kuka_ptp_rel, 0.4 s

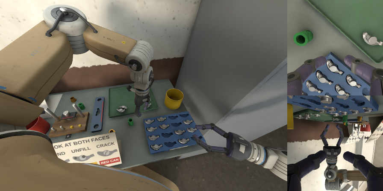R joints 77 58 -118 113 11 27 -31, 340 -93 948, 8 98 -17, -100 9 0, 28, tips 0 -23 146, 0 22 147. L joints 108 19 -113 105 -69 10 -14, 374 167 892, 0 0 -100, 99 -16 0, 30, tips 0 24 146, 0 -23 147. Torso joints 478. Base. Head 25 47. Camera 96 32 1347, 62 29 -73, 42 -91 0

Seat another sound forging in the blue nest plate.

R: PTP_REL {A1 0.13, A2 0.08, A3 0.03, A4 0.13, A5 -0.08, A6 -0.04, A7 0.07}
R: GRIP(27.4)
L: PTP_REL {A1 0.85, A2 7.09, A3 -1.51, A4 2.20, A5 -0.15, A6 -0.72, A7 37.18}
SET_torso({t1 -0.9})
